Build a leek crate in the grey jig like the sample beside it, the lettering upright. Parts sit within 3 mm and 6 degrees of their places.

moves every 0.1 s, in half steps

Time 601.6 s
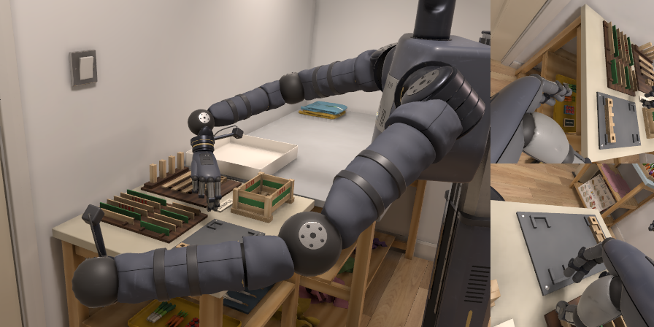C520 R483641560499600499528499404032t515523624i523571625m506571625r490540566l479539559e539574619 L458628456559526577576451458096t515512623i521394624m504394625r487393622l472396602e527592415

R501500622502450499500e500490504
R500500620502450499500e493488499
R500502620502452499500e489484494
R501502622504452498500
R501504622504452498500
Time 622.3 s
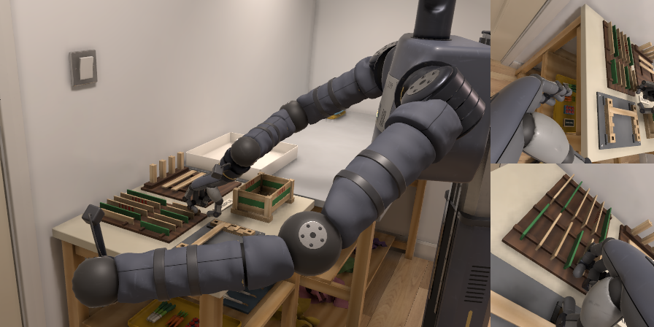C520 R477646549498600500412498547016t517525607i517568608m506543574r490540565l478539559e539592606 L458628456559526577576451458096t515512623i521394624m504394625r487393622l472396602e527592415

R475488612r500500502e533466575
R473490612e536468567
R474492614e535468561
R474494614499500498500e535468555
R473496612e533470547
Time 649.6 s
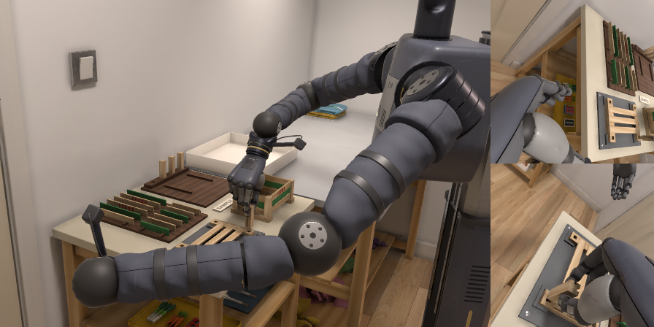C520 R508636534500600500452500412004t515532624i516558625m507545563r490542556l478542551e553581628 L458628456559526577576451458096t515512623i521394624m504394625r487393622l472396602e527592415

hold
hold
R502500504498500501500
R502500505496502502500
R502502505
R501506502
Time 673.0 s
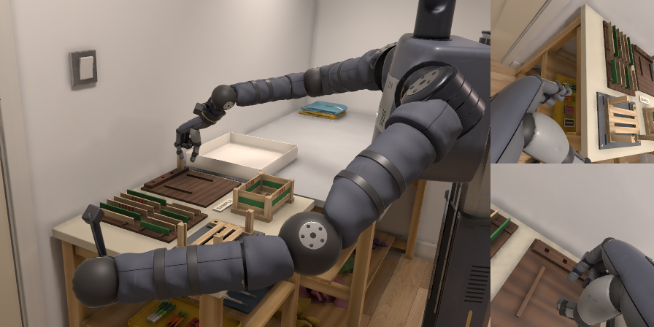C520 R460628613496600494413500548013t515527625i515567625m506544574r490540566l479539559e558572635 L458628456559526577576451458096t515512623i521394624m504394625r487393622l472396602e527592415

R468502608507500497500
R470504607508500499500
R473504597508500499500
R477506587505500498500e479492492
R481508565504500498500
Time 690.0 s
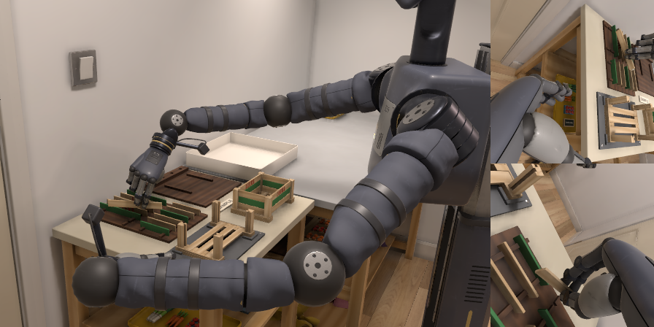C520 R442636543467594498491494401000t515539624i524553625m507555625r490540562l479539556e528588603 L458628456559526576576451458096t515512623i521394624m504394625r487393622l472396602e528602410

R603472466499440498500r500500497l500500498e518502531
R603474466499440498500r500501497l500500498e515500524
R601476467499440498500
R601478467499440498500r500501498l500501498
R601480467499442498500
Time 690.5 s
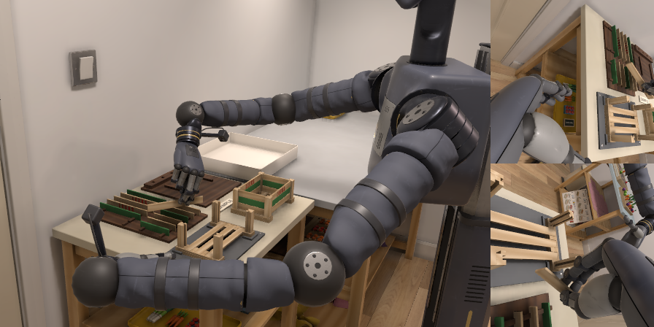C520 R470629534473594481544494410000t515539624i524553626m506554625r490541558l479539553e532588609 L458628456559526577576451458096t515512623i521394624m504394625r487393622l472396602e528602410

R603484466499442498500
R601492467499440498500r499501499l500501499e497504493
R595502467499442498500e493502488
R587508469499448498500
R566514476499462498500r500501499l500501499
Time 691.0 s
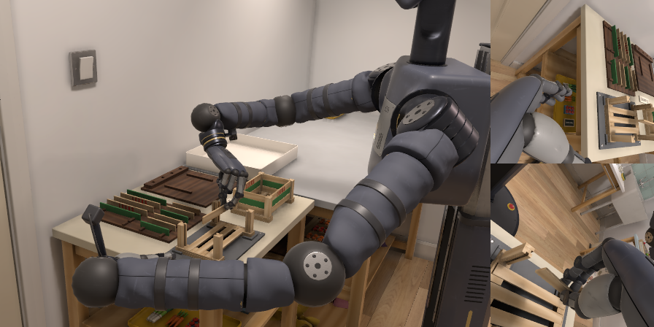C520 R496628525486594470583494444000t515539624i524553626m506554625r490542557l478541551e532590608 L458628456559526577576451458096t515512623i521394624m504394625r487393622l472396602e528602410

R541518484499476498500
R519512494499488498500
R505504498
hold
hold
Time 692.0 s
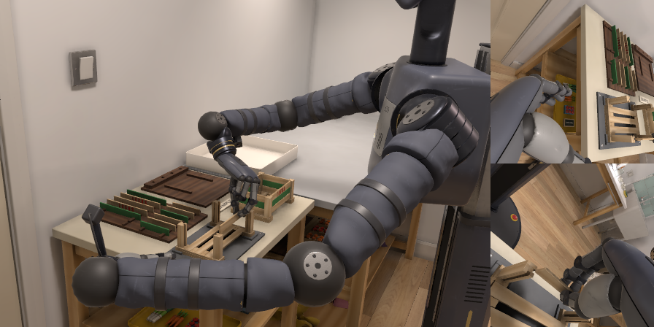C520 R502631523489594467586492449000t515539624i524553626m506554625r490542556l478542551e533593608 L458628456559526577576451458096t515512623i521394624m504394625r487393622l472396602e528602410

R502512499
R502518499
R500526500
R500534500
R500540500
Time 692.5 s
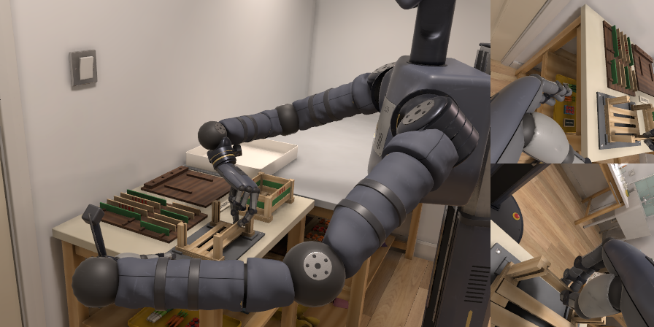C520 R502638523489594467586492449000t515539624i524553625m506554625r490542556l478542551e534595608 L458628456559526577576451458096t515512623i521394624m504394625r487393622l472396602e528602410

R501540502
R503536501e504508498
R500528500
R498518501
R502510499
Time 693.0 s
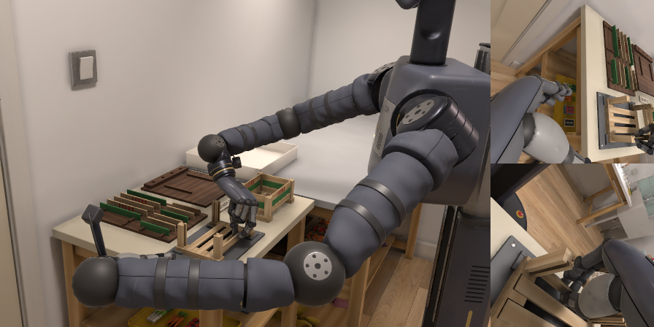C520 R502646523489594467586492449000t515539624i524553626m506554625r490542556l478542551e535598607 L458628456559526577576451458096t515512623i521394624m504394625r487393622l472396602e528602410

hold
Rt502509497i498495498r500501500
hold
Rt502507498i499496499m500497499
R500500500t501502500i500499500m500499500r500499500
Rt500499500i501501500m500501500
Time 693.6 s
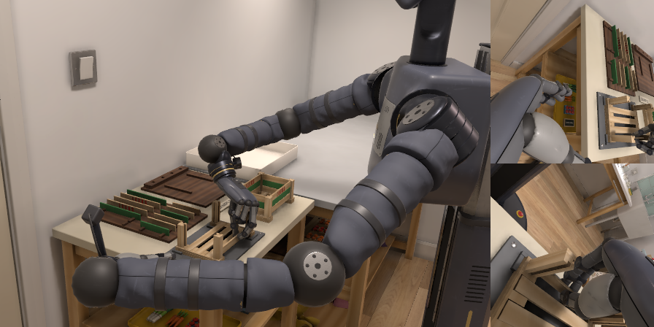C520 R502646523489594467586492449001t515538624i524553626m506554625r490543556l478542551e536598607 L458628456559526577576451458096t515512623i521394624m504394625r487393622l472396602e528602410

R500498500t500498500i500502500m500502500
R500494500t500497500i500504500m500504500
R498476501t500496500i500505500m500505500
R495460502500506500500i500506500r500499504l500499503
R474464509499524498500
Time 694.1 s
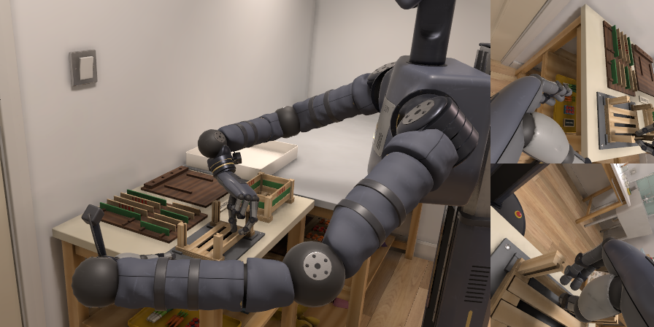C520 R501641523489594467585492448010t515534625i524559626m506560625r490542557l478541551e535597608 L458628456559526577576451458096t515512623i521394624m504394625r487393622l472396602e528602410

R453476518498542496500m500501500r500499507l501498506
R441488524498552495500r500499505l501499503
R436496524498556495500r500499504
R436500524499556494500r500500502l500500502e511494519
R437500521499556494500r500500502e507490516
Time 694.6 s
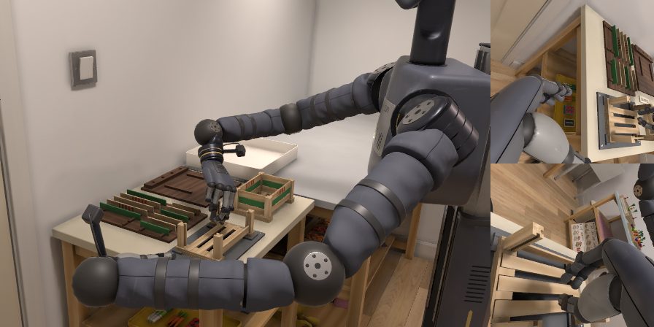C520 R486638529480594474552488415013t515533625i524561626m506561625r490540564l479540556e538595613 L458628456559526577576451458096t515512623i521394624m504394625r487393622l472396602e528602410

R436502524501556493500
R438504523501556493500l500500502
R437504521501556493500r500500501
R435506522503556492500
R435508522503556492500
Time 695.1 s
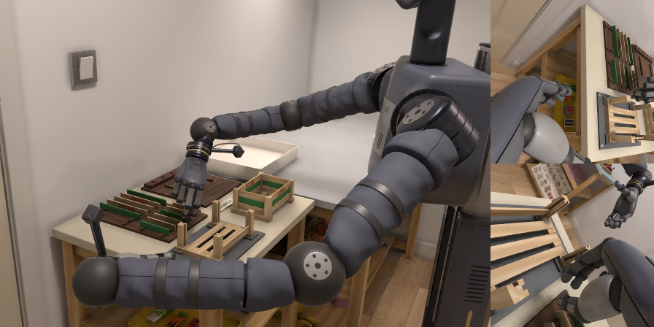C520 R468639536477596487501487401013t515533625i524561626m506561625r490540566l478540559e538594614 L458628456559526577576451458096t515512623i521394624m504394625r487393622l472396602e528602410

R437508521504554494500
R441508519504550494500l501499500
R448510516504544494500e481484486
R460512513504534494500
R471512508503524497500
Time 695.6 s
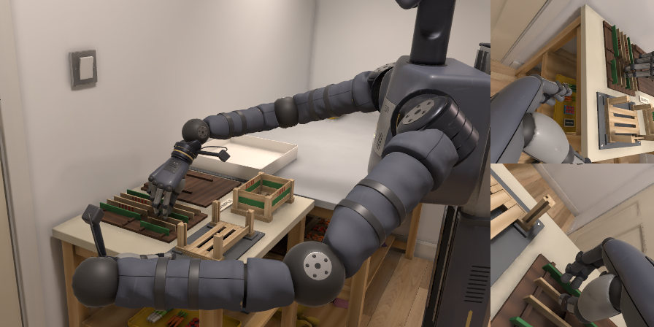C520 R453642541481598500458492409013t515533625i524561626m506561625r490540566l479539559e534591611 L458628456559526577576451458096t515512623i521394624m504394625r487393622l472396602e528602410

R485508505502514499500
hold
R502500499500500500500
hold
R501502502
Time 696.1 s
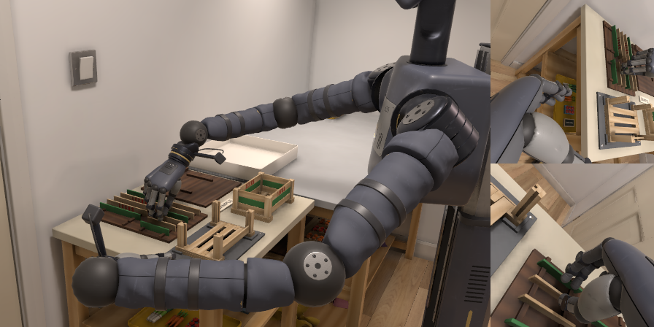C520 R452643542481598502453493412013t515533625i524561626m506561625r490540566l479539559e533591610 L458628456559526577576451458096t515512623i521394624m504394625r487393622l472396602e528602410

R501512502
R503522501
R502524499
R500520500
R500512500
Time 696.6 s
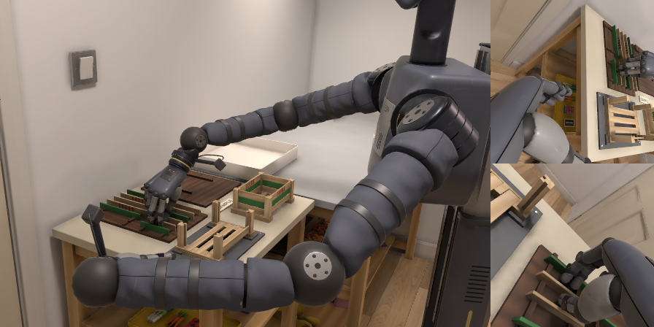C520 R452648542481598502453493412013t515533625i524561626m506561625r490540566l479539559e534593609 L458628456559526577576451458096t515512623i521394624m504394625r487393622l472396602e528602410

R500506500
hold
hold
Rt500505500i500495500m500496500
Rt500506500i500494500m500495500
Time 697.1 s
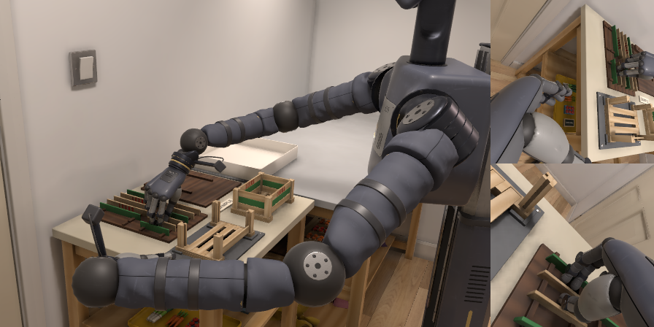C520 R452649542481598502453493412009t515535625i524559626m506558625r490540566l479539559e534593609 L458628456559526577576451458096t515512623i521394624m504394625r487393622l472396602e528602410

Rt500506500i500493500
Rt500506499i500493499m500495500
R502498499t500504500m500495500
R503484497t500500499i499498499m500498500
R507466490t500507498i498497499m500499499r500500499
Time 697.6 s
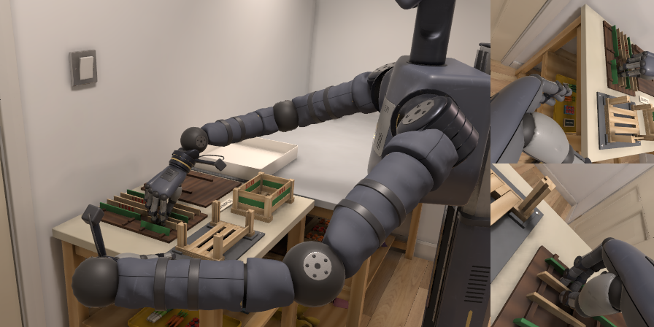C520 R452647541481598502453493412002t515537625i524553626m506554626r490540566l479539559e534593609 L458628456559526577576451458096t515512623i521394624m504394625r487393622l472396602e528602410

R524450470t501512496i498495498m500498498r500500497l500500498
R544442446l501500497
R555442432m500496498r500500497
R559444426502500499500r500500497l501501497
R562452423r500500497
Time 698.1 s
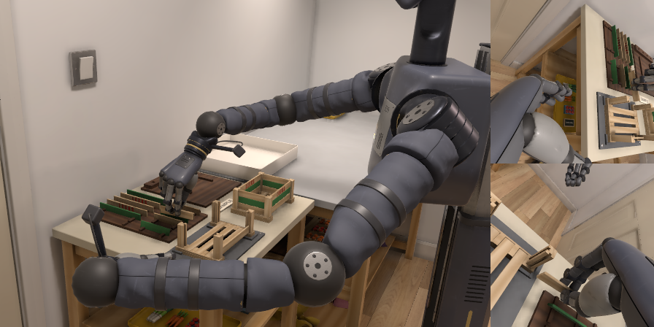C520 R465632525481598503453493412000t515539625i524553626m507555625r491540562l480539556e532589610 L458628456559526577576451458096t515512623i521394624m504394625r487393622l472396602e528602410

R562462423r500500497l500500498
R561482425r500500497l500500498e484500474
R554498433e485506471
R540510452r500501497l500501498e491512475
R526516469
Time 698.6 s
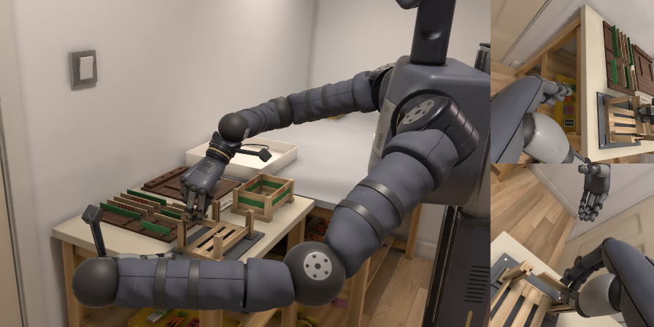C520 R479630509481598503453494412000t515539625i524553626m507555625r491540558l479540553e528589603 L458628456559526577576451458096t515512623i521394624m504394625r487393622l472396602e528602410

R511512486
Rm499495497r499501499l500501499
hold
hold
R500498500498508501500t502510497m500496498r500501499l500501499
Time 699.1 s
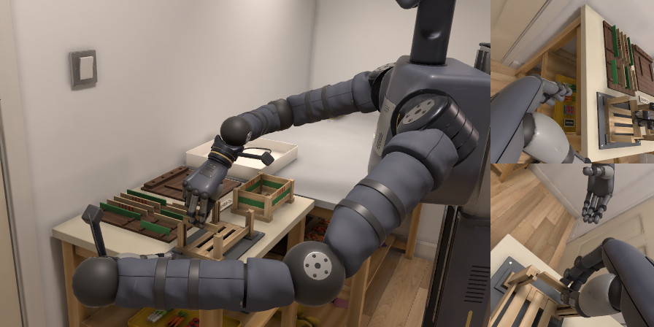C520 R479631507482598503452493412000t515539625i524553626m506555625r490541557l479541551e528591602 L458628456559526577576451458096t515512623i521394624m504394625r487393622l472396602e528602410

R500496500497516503500
R500500500499512503500
R501506502
R501510502
R500512500
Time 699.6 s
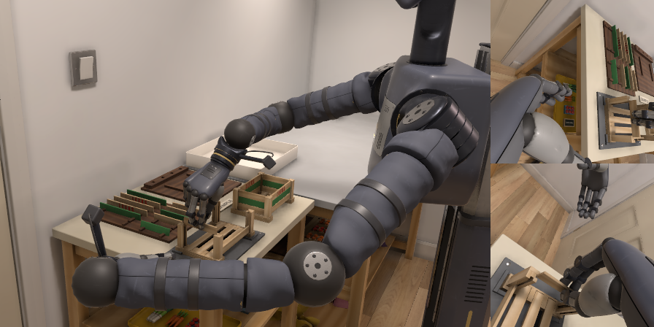C520 R479632508480598503446492416000t515539625i524554626m507555625r490542556l478542551e529592602 L458628456559526577576451458096t515512623i521394624m504394625r487393622l472396602e528602410

R500518500
R502526499
R500534500
R500542500
R501542502
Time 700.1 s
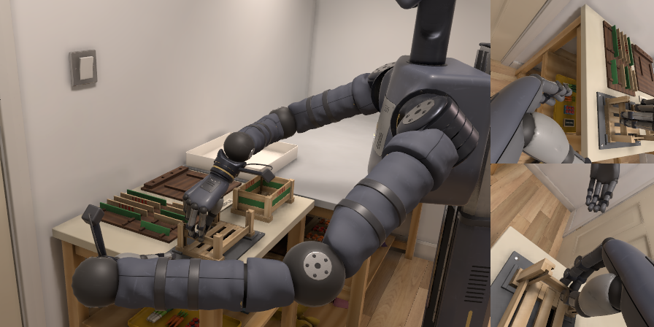C520 R479641507481598503446492416000t515539625i524554626m507555625r490542556l478542551e531596601 L458628456559526577576451458096t515512623i521394624m504394625r487393622l472396602e528602410

R501536502
R500526500
R502518499
R500510500
hold
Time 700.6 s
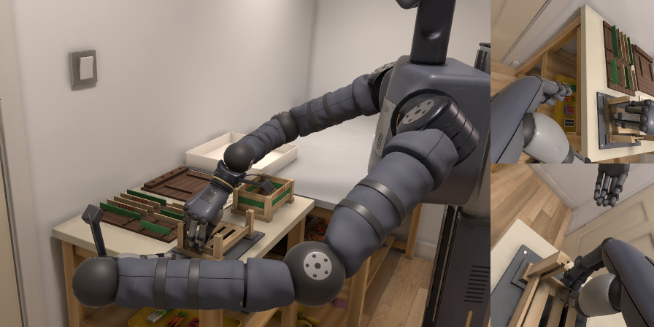C520 R479646508480598503447492416000t515539625i524553626m507555625r490542556l478542551e533600600 L458628456559526577576451458096t515512623i521394624m504394625r487393622l472396602e528602410

R500500500
hold
Rt501507498i499497499m499497499r500501500
Rt500502500i500499500m500499500
R500500500502500499500t500499500i500501500m500501500r500499500
R500498500t500498500i500502500m500502500r500499500
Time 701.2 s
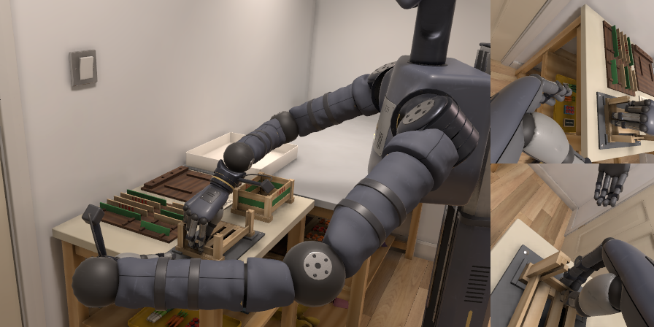C520 R480646508481598504446493416002t515538625i524555626m506556625r490542556l478542551e532599600 L458628456559526577576451458096t515512623i521394624m504394625r487393622l472396602e528602410

R500494500t500497500i500503500m500503500
R499474503t500496500i500504500m500504500
R497452508t500495500i500505500m500504500r500499502l500498504
R485430526497498497500r500499506l500499503e489454525
R471422550498498495500m500501500l501498506
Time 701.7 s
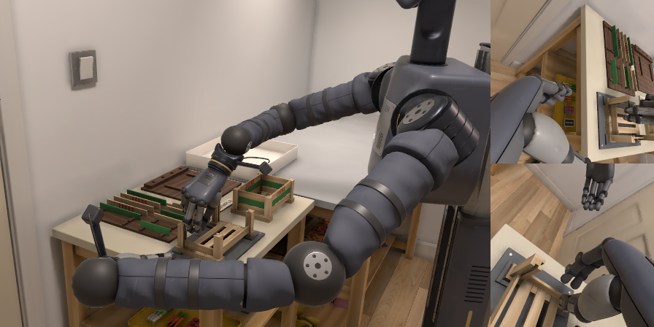C520 R477634511482598503447493416013t515533625i524560626m506561625r490540560l478541554e531594603 L458628455559526577576451458096t515512623i521394624m504394625r487393622l472396602e528602410

R455450576496496491500l500499503
R447490593493494488500r500500502
R443520599493494488500r500500502l500500502
R444538597493494490500
R449548588493494490500r500500502
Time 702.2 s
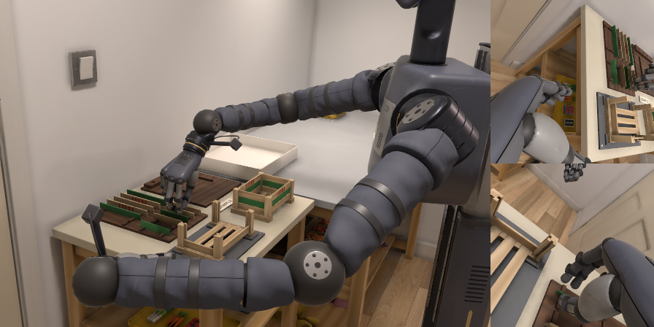C520 R463636536492600497451493413014t515532625i524561626m506561625r490541564l478540558e535588613 L458628456559526577576451458096t515512623i521394624m504394625r487393622l472396602e528602410

R455546576494496492500r500500502l500500502
R466538556495496493500
R477528538t500501500r500500502
R491516519499500498500l501500501
R498506505
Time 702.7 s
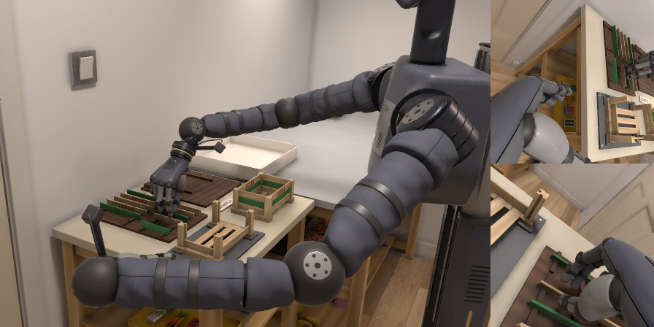C520 R457644547497600493452492413013t515533625i524561626m506561625r490540566l479539560e536592612 L458628456559526577576451458096t515512623i521394624m504394625r487393622l472396602e528602410

hold
hold
R500510500503498501500
R499522498
R499524498
R500518500
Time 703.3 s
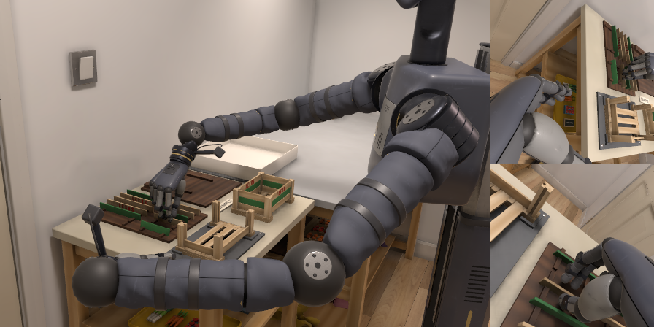C520 R457647547497600494453493412013t515533625i524561626m506561625r490540566l479539560e536593611 L458628456559526577576451458096t515512623i521394624m504394625r487393622l472396602e528602410

R500512500
R500508500
hold
hold
hold
Rt500506500i500493500m500495500
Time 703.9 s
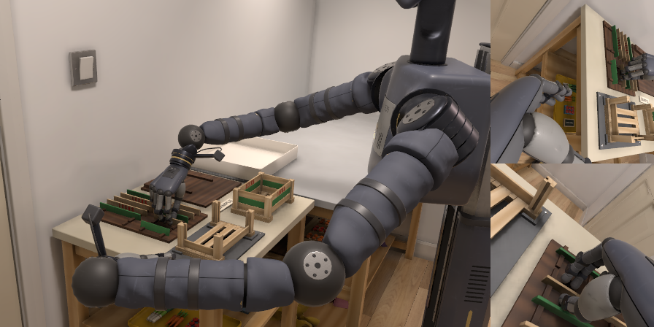C520 R457649547497600494453493412012t515533625i524561626m506561625r490540566l479539560e536594611 L458628456559526577576451458096t515512623i521394624m504394625r487393622l472396602e528602410

hold
Rt500507499i500492499m500495500
Rt500506499i499494499m500495500
R504490500t500502499i499498499m500495500
R508472499t500505499i499497499m500499499
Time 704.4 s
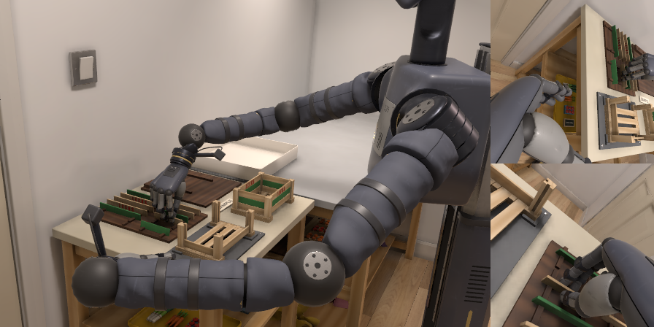C520 R457648547497600494453493412001t515538625i524554626m507554626r490540566l479539560e536594611 L458628456559526577576451458096t515512623i521394624m504394625r487393622l472396602e528602410

R524456496t501509497i499495498m500498498r500500498l500500498
R554448489t501512496r500500497e521474543
R578444488m499496498l501500497
R588442488i498495498m499495498r500500497
R594448485r500500497l501500497
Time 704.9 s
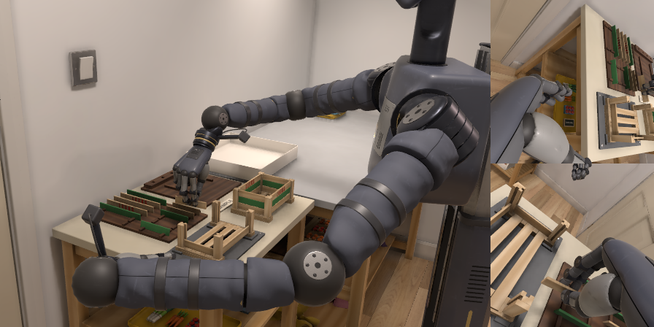C520 R475633544496600494453493412000t514540624i524553626m506555625r491540563l480539557e542588622 L458628456559526577576451458096t515512623i521394624m504394625r487393622l472396602e528602410

R598456484t502510497
R596472484r499500497l500500498
R590492487r499500497l500500498
R573506488e527496521
R549514492r500501497l500500498
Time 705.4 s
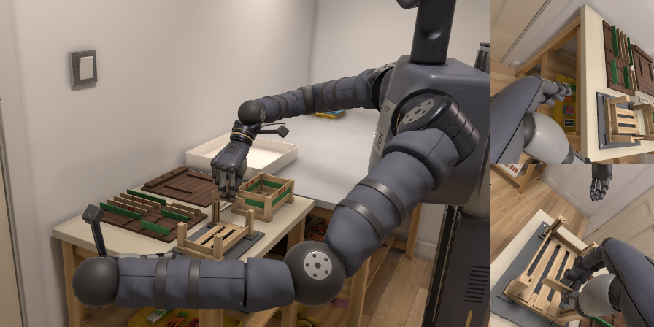C520 R497629540496600494453493412000t514539625i523553626m506555625r490540559l479540553e552585631 L458628456559526577576451458096t515512623i521394624m504394625r487393622l472396602e528602410

R526512495
hold
Rr500501499l500501499
R500500500
hold
R500500500500504500500r500501499l500501499
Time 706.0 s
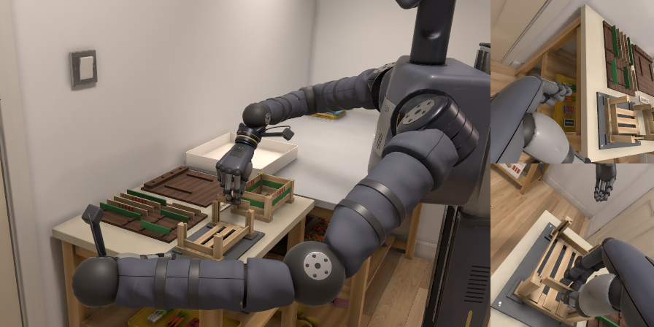C520 R500631540496600494452493412000t514539625i523553626m506555625r490541557l478541552e554586632 L458628456559526577576451458096t515512623i521394624m504394625r487393622l472396602e528602410

R500500500499512503500
R500502500499514503500
R500506500
R500508500
R500510500
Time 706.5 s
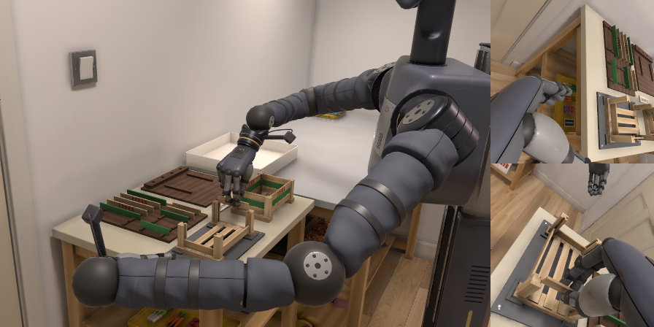C520 R500632540495600494446492416000t514539625i523553626m506555625r490542556l478541551e555587632 L458628456559526577576451458096t515512623i521394624m504394625r487393622l472396602e528602410

R500514500
R502522499
R502530499
R500538500
R500542500
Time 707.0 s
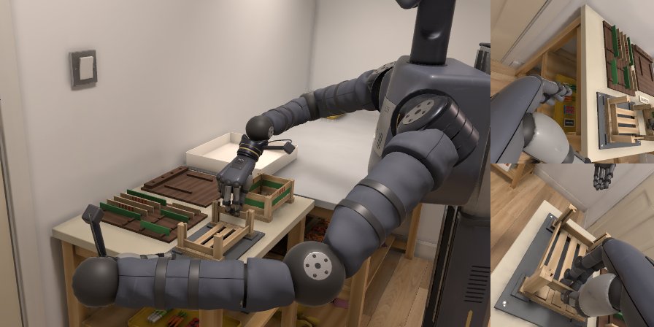C520 R500640540495600494446492416000t514539625i523553626m506555625r490542556l478541551e556590632 L458628456559526577576451458096t515512623i521394624m504394625r487393622l472396602e528602410

R500538500
R501532502
R499524503
R500514500
hold
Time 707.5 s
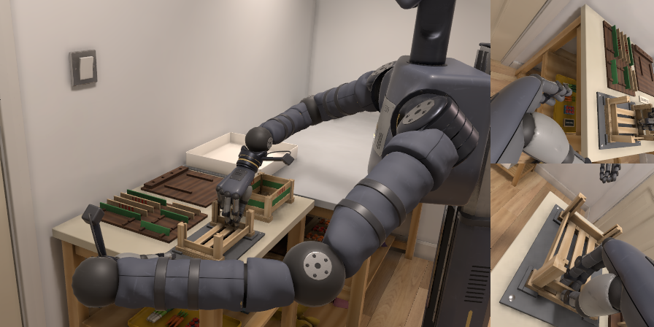C520 R500646540495600494446492416000t514539625i523553626m506555625r490542556l478541551e557593631 L458628456559526577576451458096t515512623i521394624m504394625r487393622l472396602e528602410

R500502500
hold
hold
Rt501505499i500498500m500497499
R500500500502500499500t499500500i500499500m500499500
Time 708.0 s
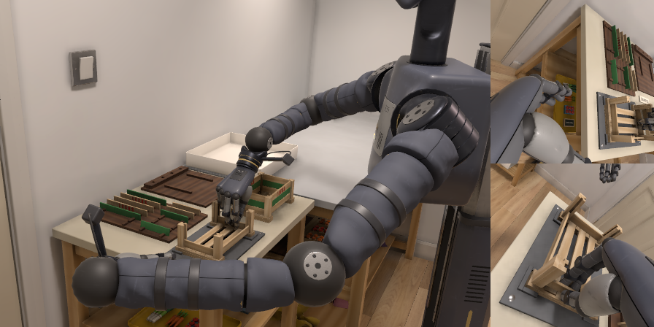C520 R500646540495600494446492416000t514539625i524554626m506555626r490542556l478541551e557593631 L458628456559526577576451458096t515512623i521394624m504394625r487393622l472396602e528602410

Rt500499500i500501500m500502500
R500496500t500497500i500503500m500503500
R500478500t500497500i500504500m500504500
R495456502t501495500i500507500m500505500r500499502l500499501
R476436510501500502500i500505500m500503500r500497503l501497503
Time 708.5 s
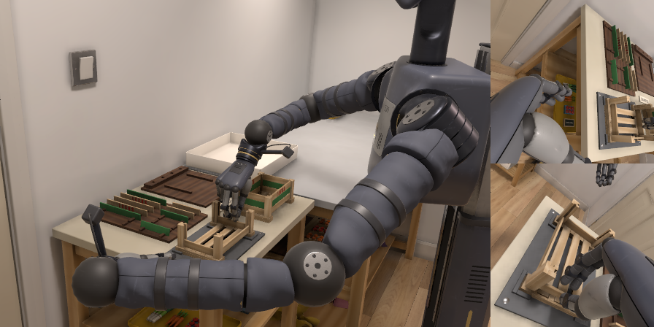C520 R499640540495600495447493416011t514534625i524559626m506560626r490541557l478541551e556591631 L458628456559526577576451458096t515512623i521394624m504394625r487393622l472396602e528602410

R452428521502500504500r500499506l501498505
R430440530502498504500r500499504
R417460534503496503500r500500503
R408486538504498505500r500500502l500500502e469484483
R404508540503498507500r500500502e469494479
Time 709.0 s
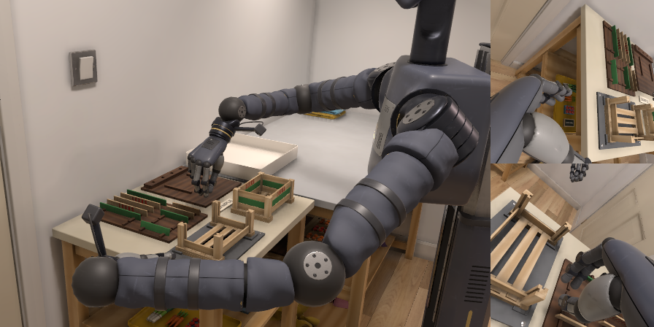C520 R478629549491600497448493415013t515532625i524561626m506561626r490540563l479539557e549584629 L458628456559526577576451458096t515512623i521394624m504394625r487393622l472396602e528602410

R403520542503498507500r500500502l500500502
R403522542503498507500r500500502
R403524542503498507500r500500502l500500502
R403526542505496507500
R403526542505496507500
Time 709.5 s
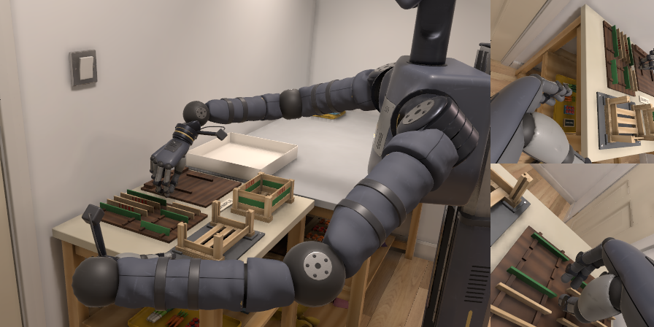C520 R451636561486599500451493413013t515532625i524561626m506561626r490540565l478539559e539586619 L458628456559526577576451458096t515512623i521394624m504394625r487393622l472396602e528602410

R404528540505498507500r500500501
R411528537
R425526533504498505500
R445524524
R463520516502500505500
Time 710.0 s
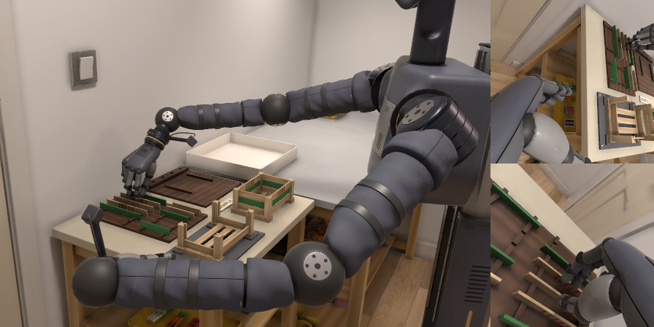C520 R431643569483598502453493412013t515532625i524561626m506561626r490540566l478539559e526587600 L458628456559526577576451458096t515512623i521394624m504394625r487393622l472396602e528602410

R482512510
R495504504
hold
R500500500
hold
R500502500
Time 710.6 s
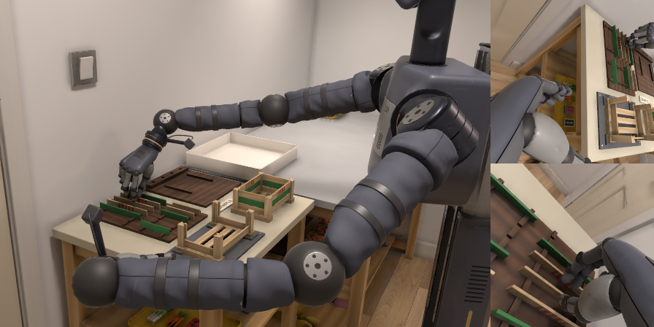C520 R429644570481598502453493412013t515532625i524561626m506561626r490540566l478539559e525586597 L458628456559526577576451458096t515512623i521394624m504394625r487393622l472396602e528602410

R502512499
R504522498501500497500
R502522499
R499518498500500500500
R500512500
